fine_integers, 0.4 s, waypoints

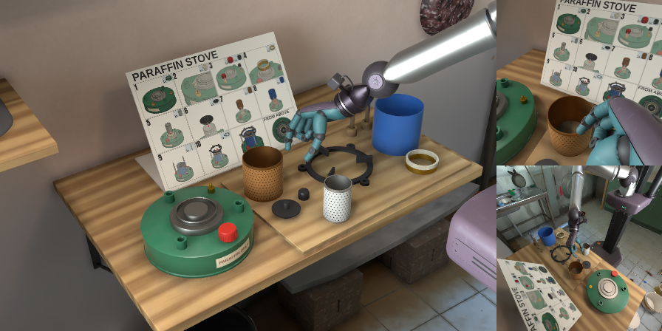R 618 102 143, -10 53 -84, 99 17 -1, 29, tips 15 16 125, 15 77 125, 6 43 74, -10 40 66, -21 39 60. Base. Camera -318 747 868, 73 -40 -56, -51 -86 -4
61834,10193,14347,-17161,-20213,-4922,2912,1498,1615,12461,1519,7716,12529,600,4336,7428,-972,3991,6629,-2123,3924,5983,0,0,0

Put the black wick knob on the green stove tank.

64105,4199,10431,-12961,-20799,-5036,2966,1531,1529,12470,1497,7762,12545,599,4338,7370,-976,3994,6660,-2064,3927,5977,-1,1,0
